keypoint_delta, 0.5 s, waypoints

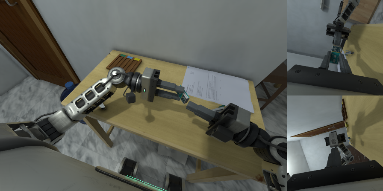R 141 295 187, -83 -3 56, -5 100 -2, 0. L 112 296 237, 96 5 -29, -5 100 -2, 28. Base. Head 18 52. Camera 420, 0 79 61, 100 0 0

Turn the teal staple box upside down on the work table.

R501500493501500500501500500 L500500500500490501499510500 B500500500
